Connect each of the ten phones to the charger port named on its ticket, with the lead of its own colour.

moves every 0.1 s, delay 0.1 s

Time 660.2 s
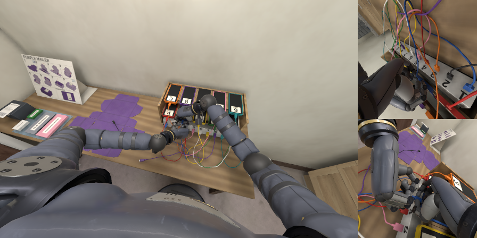C555 R509646345495600498404496529001t517535606i519557609m507545563r490543556l478542551e576610276 L508642341509526596412458520006t518468606i518438607m506457574r490460566l479461560e406598296 E514555

R501502502 L501503507
L501502504
hold
hold
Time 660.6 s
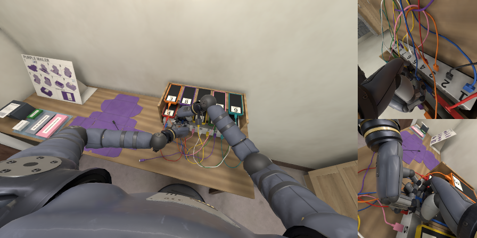C555 R509646345495600498404496529001t517535606i519557609m507545563r490543556l478542551e575610276 L508643344509526596412458520006t518468606i518438607m506457574r490460566l479461560e407598297 E514555

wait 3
L500501501
hold
Ri505478483m500500499
L501500501
hold
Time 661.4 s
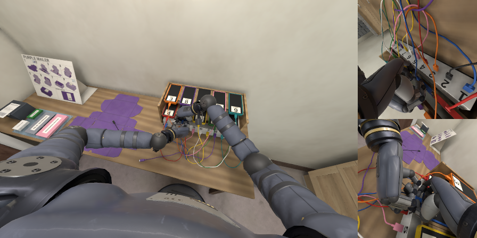C555 R509646345495600498404496529001t517535606i519557609m507545563r490543556l478542551e575610276 L508644344509526596412458520006t518468606i518438607m506457574r490460566l479461560e407599297 E514555

hold
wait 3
Lt500495500i500504500
hold
Li501505500
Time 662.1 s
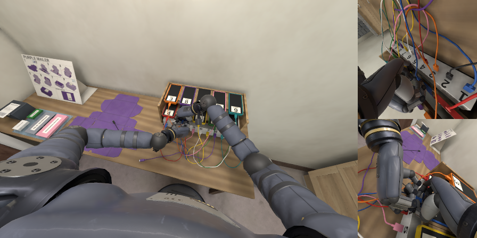C555 R509646345495600498404496529001t517535606i518557609m507545562r490543556l478542551e575610276 L508643344509526596412458520004t518467606i518439608m506457574r490460566l479461560e407599297 E514555

Li501505500
Li501505500
Lt500499500i500505500
Lt500498500i500505499
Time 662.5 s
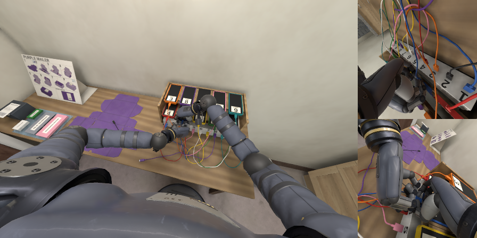C555 R509646345495600498404496529001t517535606i518557609m507545562r490543556l478542551e575610276 L508643344509526596412458520000t518463606i519445608m506457574r490460566l479461560e407599297 E514555

Lt500497500i501505499
Lt500496500i501505499
Lt500496500i500502499
Lt500496500i500500499
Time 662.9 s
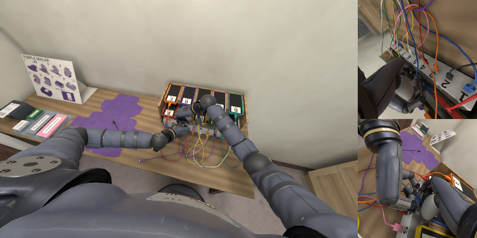C555 R508646345495600498404496529001t517535606i518557609m507545562r490543556l478542551e575610276 L508644344509526596412458520000t518461606i519448609m506457574r490460566l479461560e407599297 E514555

Lt500500499i500502499
Lt501493495i502510494m500500499r500500499l500500499
Lt502485490i503517489m500500497r500500497l500500497
L500500502t503480485i505520484m500500497
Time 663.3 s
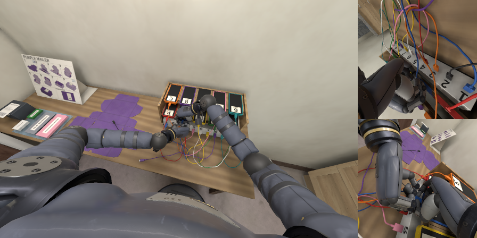C555 R508646345495600498404496529001t517535606i518557609m507545562r490543556l478542551e575610276 L508644344509526596412458520000t518460606i519447608m506457574r490460566l479461560e407599297 E514555

L500500503t503480486m500500497r500500497l501499497
L501501504m500500497r500500497
L501501505i505519486m500500497l501499498
L501500506m500500497r499500497l500500498
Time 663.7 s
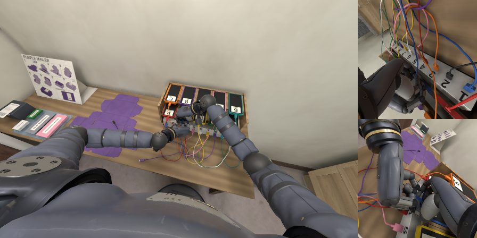C555 R508646345495600498404496529001t517535606i518557609m507545562r490543556l478542551e575610276 L509644344509526596412458520000t518458606i519449607m507457570r491460562l479460556e408599297 E514555

Lm500500497l500500498
Lm500500497r500499497l500500498
Lm500500497l500499498
Lm500499498r500499498
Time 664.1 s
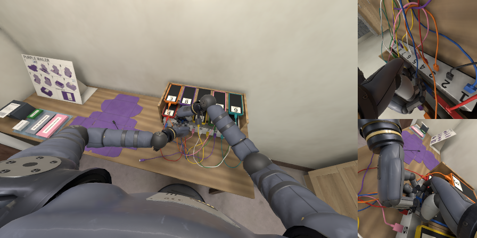C555 R509646346495600498404496529001t517535606i518557610m507545562r490543556l478542551e575610276 L509644345510527596412458520000t518458606i519449607m507457566r490459559l479460553e408599298 E514555

L500500506m500499498r499499498l500499499
L500500508m500499499l500499499
L500500510r500499499
R502501502 L500501511r500499499
L500501513i504519487
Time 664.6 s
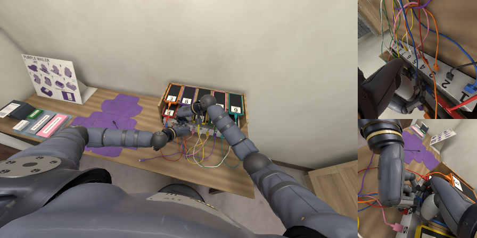C555 R509646346495600498404496529001t517535606i518557610m507545562r490543556l478542551e575610277 L509644345510527596412458521000t518458605i519449607m507455563r490458556l478458551e408598298 E514555

R503501502 L500501514
L500501515
Rt503521487i506477482
hold
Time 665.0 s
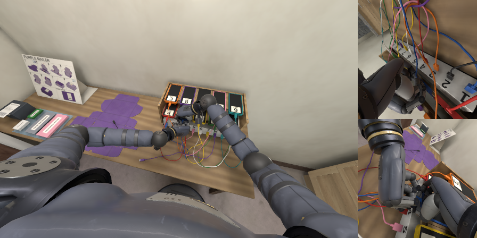C555 R509646346495600498404496529001t516535607i518557610m507545562r490543556l478542551e575609277 L509644346510527596412458521000t518459605i519449606m507455563r490457556l478458551e408598299 E514555

hold
L499500513
L499500514
L499500516
L498501517
L498501518
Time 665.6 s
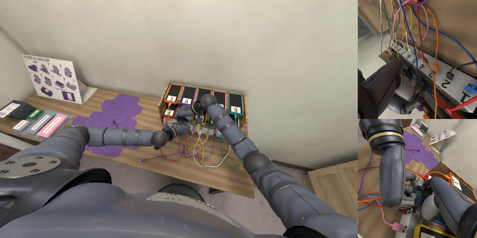C555 R509646347495600498404496529001t516535607i518557610m507545562r490543556l478542551e575609277 L509644346510527596412458521000t519459605i520449606m507455563r490457556l478458551e408598299 E514555

R501501501 L498501519
L498501520
hold
Ri506476480
hold
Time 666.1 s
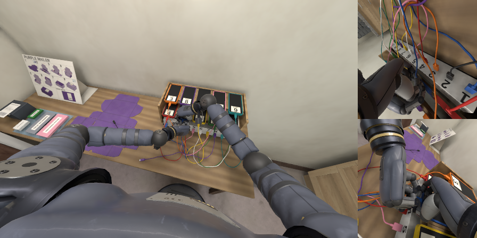C555 R509646347495600498404496529001t516536607i518557610m507545562r490543556l478542551e575609278 L509644347511527596412458522000t519459604i520449606m507455563r490457556l478458551e408598299 E514555

L498501518t502481489i504518489
L498500514t501490495i502509495m500500502r500501502l500501501
R501500500 L498500508t498508501i498489501m500501505r500501504l501502505
L498500502t498523502i497476502m500500507r500502508
R500500500 L498500496t497526503i496474502m500501505r500501505l500501503
L499500494t497523502i497478502m499500506l500500502
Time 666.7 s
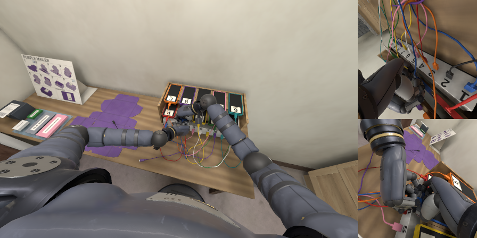C555 R509646346495600498404496529001t516535607i518557610m507545562r490543556l478542551e575609277 L509644346509527596412458520000t518461604i519444605m507456567r490459559l478459554e408598298 E514555

L500500495t499510500i499493500r500500502
Lt500501500i500501500m500500503l500500502
Lt501498499r500500502
Lr500500502
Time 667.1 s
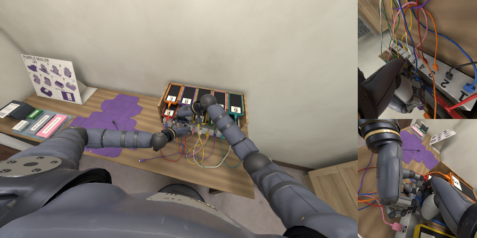C555 R509646346495600498404496529001t516535607i518557610m507545562r490543556l478542551e575609276 L508644344509526596412458520032t515486607i516420607m506456574r490460564l478460557e407599297 E514555

Li500501500l501500501
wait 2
L500499499l500501501
hold
L500500499
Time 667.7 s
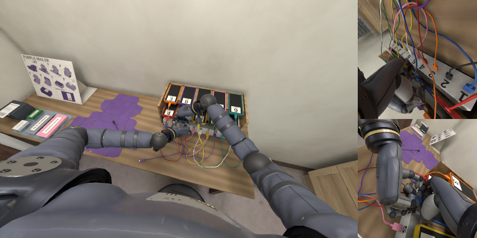C555 R509646346495600498404496529001t516535607i518557610m507545562r490543556l478542551e575609276 L508644344509526596412458520029t516484607i516422607m506457574r490460566l479460559e407599296 E514555

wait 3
Rt502511494i503487491
Rt501500500i500499500
Rt500498500i500501500
Rt500497500i500503500
Rt500496500i500504500
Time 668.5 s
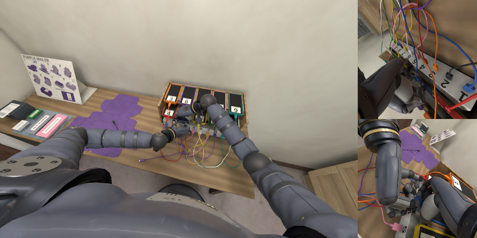C555 R509646346495600498404496529003t516533607i518557610m507545562r490543556l478542551e575609276 L508644344509526596412458520029t516484607i516422607m506457574r490460566l478461559e407599296 E514555

Rt500493501i499509499m500499503r500499502l500499501
Rt500495499i499508498m500499506r500499504l501497503
Rt501498499r500499503l500499503
Ri500501499m500500506r500499506l501498503
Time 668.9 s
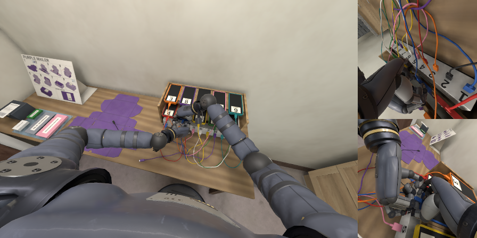C555 R509646346495600498404496529012t516528608i518564610m507544564r490542558l478541552e575609276 L508644344509526596412458520029t516484607i516422607m506457574r490460566l478461559e407599296 E514555

Rm500500506l501499505
Rr500499505 L500499498
Rr500500502 L499499495
Rr500500501l500500501 L497498491
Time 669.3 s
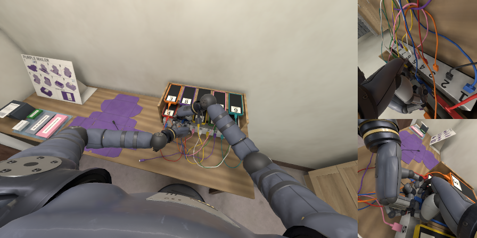C555 R509646346495600498404496529013t517527606i517567608m507544572r490541564l479539558e575609276 L508644344509526596412458520029t516484607i516422607m506457574r490460566l478461559e407599296 E514555

L495497488e494498498
R500498499m500499501 L495496486
R500495499 L496497488
R501492499 L497498491
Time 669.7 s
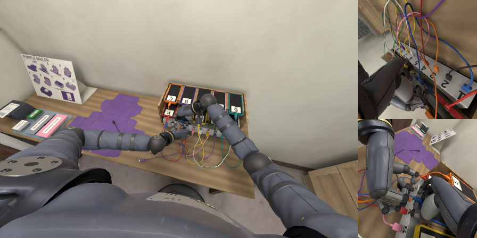C555 R509645346495600498404496529013t517527606i517567608m507544574r490540566l479539559e575609276 L507642339509526596412458520029t516484607i516422607m506457574r490460566l478461559e405598295 E514555

R501491498
R503487497
R508482495
R511481494
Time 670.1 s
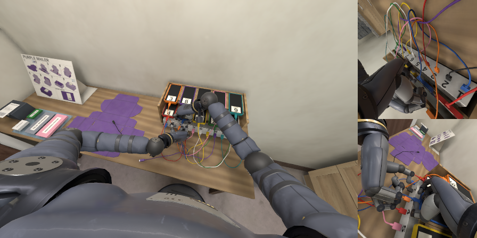C555 R509642345495600498404496529013t517527606i517567608m507543574r490540566l479539559e576609276 L506642337509526596412458520029t516484607i516422607m506457574r490460566l478461559e404598294 E514555

R510484494
R507489496
hold
hold
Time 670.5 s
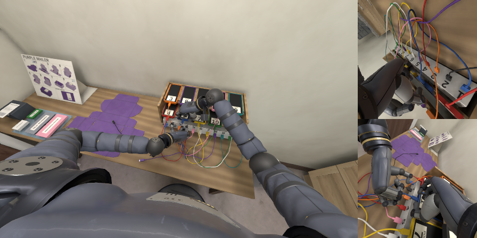C555 R513634343495600498404496529013t517527606i517567608m507543574r490540566l479539559e580608276 L506642337509526596412458520029t516484607i516422607m506457574r490460566l478461559e404598294 E514555

hold
hold
R503498497503500498500t501504500i501495500 L494496494t500496499i500504500
R507496495506500495500t500503499i500497498m500500499 L486491489t501488499i501512500
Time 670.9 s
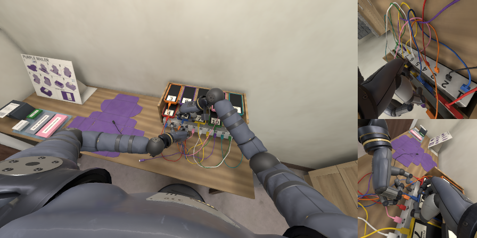C555 R513634343495600498404496529013t517527606i517567608m507543574r490540566l479539559e580608276 L506642337509526596412458520029t516484607i516422607m506457574r490460566l478461559e404598294 E514555

R511494492509500493500t501510496i501491495m500500497r500500498l500501498 L477485485499499499500t501488500i501512500
R513493490511499492500t500501500i500498500m499500500r500500501l500500501 L471479486497497499500t501496499i501503498m500500499r500500499
R515493489513499491500t501505498i501493498m500500499r500500499l501500499 L466473495493492498500t500505500i500502500m500500501r500501500
R516493488514498490500t500498502i500502502m500501502r500500501l501500501 L464470505490488498500t501498500i500502501m500500501r500500501
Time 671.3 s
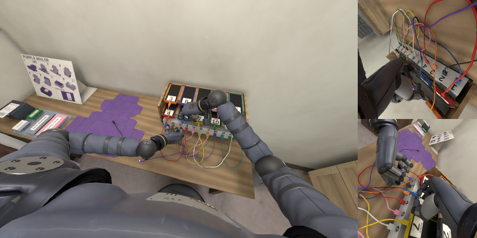C555 R518632340504599510404501528002t518534604i518560605m506543573r490540565l478539558e586609273 L497636332508528596411459520013t517473606i517433607m506457574r490460566l478461559e396593290 E514555

R517492488514498489500 L464471511489487497500t500498499i501507498m500500499r500500499l501500499
R517492488514498489500i499504502l500500501 L464475512488486497500t500499500i500501500m499500500r500499500l501500500
R517492488514497489500 L463483513487486497500t500499500i500502500
R517492487514497489500 L463492512487486496500t501491498i501508498m500500498r500500498l500500499
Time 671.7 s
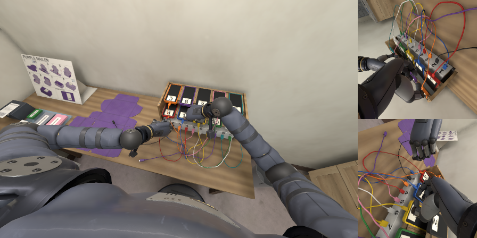C555 R525628336518593531404510527005t518533606i518561607m506544574r490540566l479539559e594609267 L481625334492543590407465509011t517473605i518437606m506457574r490460566l479461559e385578288 E514555

R517492488514497489500t500499500 L463501512488486495500t501498501i500499501m501500500r500501500l500500501
R517492488514496489500 L463507512488486495500t500500501m500500501r500500501l500500501
R517492488514496490500 L462511512488487494500l500500501
R517492488514495490500 L462512511488487494500
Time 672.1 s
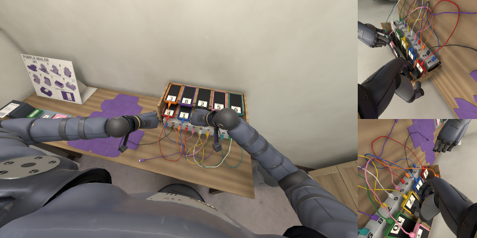C555 R533624332530581551405519525006t518532606i518562608m506544574r490540566l479539559e602608262 L465625339479560577404472495008t518470606i518437608m506457574r490460566l479461560e378566282 E514555

R517492488514495489500 L461513511488487494500
R517492488514495489500 L461514512488488493500
R517493488514494490500 L460515512488488492500
R517493488514494490500 L460514511488488492500
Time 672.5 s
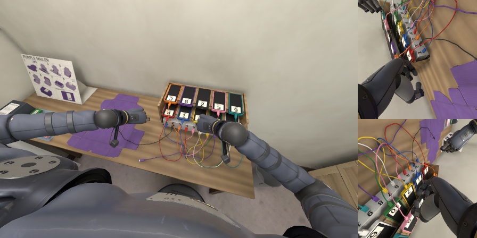C555 R541620327537563569407528524006t518532606i518562608m506544574r490540566l479539559e610606254 L448631343473575561404480482009t517471606i518435608m506457574r490460566l479461560e374557276 E514555

R517493488514494490500 L460513511488488492500
R516492488514494491500 L460514512488488491500
R514493490512494492500 L461514511489488491500
R512495492509494493500 L462514511490489491500
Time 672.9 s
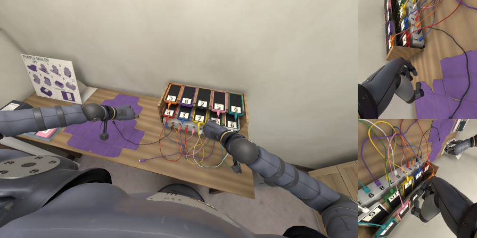C555 R548616323537542583409536522006t518532606i518562608m506544574r490540566l479539559e619603244 L431637347474587542406488468009t517471606i518435608m506457574r490460566l479461560e372551272 E514555

R510496494507496494500 L463513510490490490500
R508497495506497496500 L464513510491490490500
R505498496504498497500 L464514510491490490500
R502499498502499498500 L463517510491491489500
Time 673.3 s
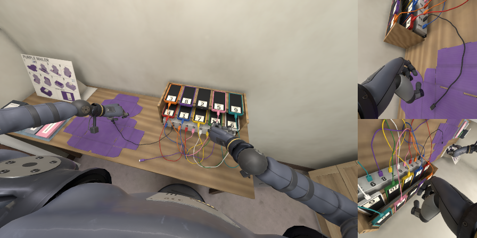C555 R552614320534529590411541520006t518532606i518562608m506544574r490540566l479539559e625599236 L415643351482595525411495455009t517471606i518435608m506457574r490460566l479461560e372551272 E514555

L464519511492491489500
L468522510493492490500
L472524508494493491500
R501500500 L475524507495494492500
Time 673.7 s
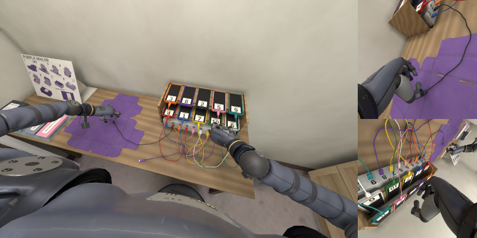C555 R552613320534527590412543520006t518532606i518562608m506544574r490540566l479539559e625598235 L400652354495599512417502444009t517471606i518435608m506457574r490460566l479461560e374557275 E514555

L479522507496495494500
L483518505497496495500
L488513503498497497500
hold
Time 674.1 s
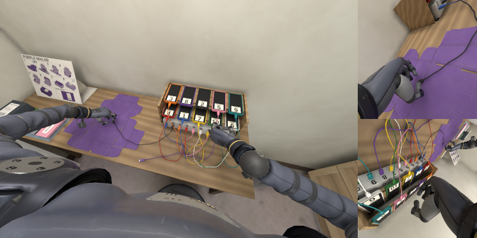C555 R553613320534527590412543520006t518532606i518562608m506544574r490540566l479539559e625598235 L392660357503600506422506438009t517471606i518435608m506457574r490460566l479461560e377567280 E514555

L499501500
hold
hold
L503504504500501500500
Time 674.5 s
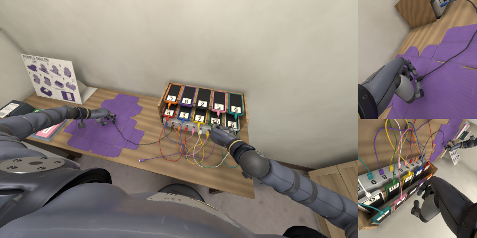C555 R553613320534527590412543520006t518532606i518562608m506544574r490540566l479539559e625598235 L390662357505600505423507436009t517471606i518435608m506457574r490460566l479461560e378569281 E514555

L505509508500503500500
L506513510500504500500e512521509
L505515508500503500500e512523508
L502514503499502500500e510518505
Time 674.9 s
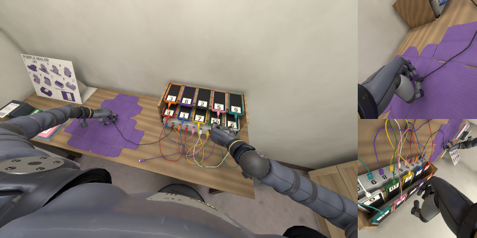C555 R553614320534527590412543520006t518532606i518562608m506544574r490540566l479539559e625598235 L391666360506600505421507439009t517471606i518435608m506457574r490460566l479461560e381574283 E514555

L500510501e507512503
L500507500e505509501
L501507499
hold
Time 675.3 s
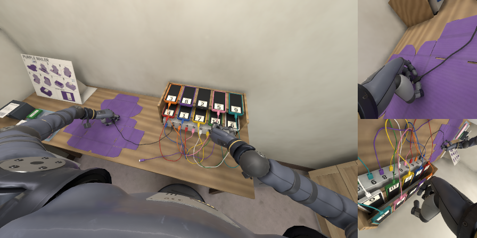C555 R553613320534527590412543520006t518532606i518562608m506544574r490540566l479539559e625598235 L392670361506600504420507441009t517471606i518435608m506457574r490460566l479461560e384580285 E514555

Lt500501501
hold
Lt501502502
Lt500497502i500504500
Lt500496501i500505500
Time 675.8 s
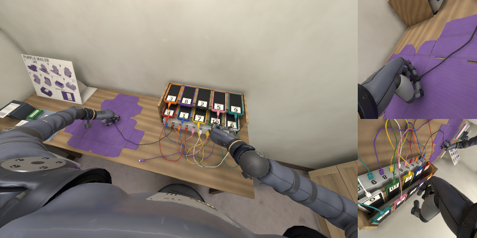C555 R553614320534527590412543520006t518532606i518562608m506544574r490540566l479539559e625598235 L392671361505600504420507440009t517470605i518435608m506457574r490460566l479461560e385581285 E514555

L501504500i500505500
Li500505500
Li501505500
Lt501498501i501505500
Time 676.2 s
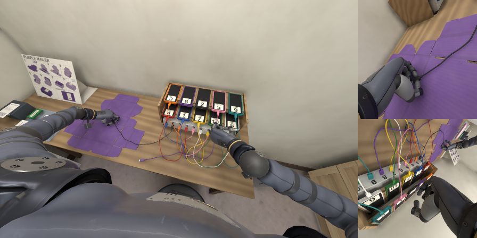C555 R553614320534527590412542520006t518532606i518562608m506544574r490540566l479539559e625598236 L392671361505600504420507440003t517467605i518440608m506457574r490460566l479461560e385581285 E514555

Lt500501500i500501499r500500499l500500499
Lt500498499i500502498m500500497r500500497l500500497
Ll501500497
Lt501497500i501503499m500500497r500500497
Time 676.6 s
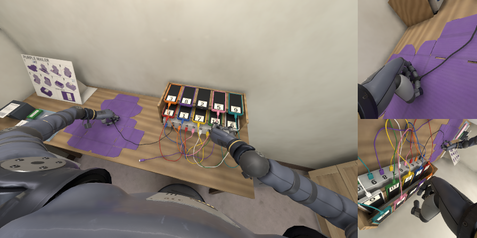C555 R553614320534527590412542520006t518532606i518562608m506544574r490540566l479539559e625598235 L392671361505600504420507440002t517466605i518442607m506457573r490460565l479461559e385581285 E514555

Lm500500497r500500497l501499497
hold
Li500504499m500500497r500500497l500500498
Lm500500497r500500497l500500498
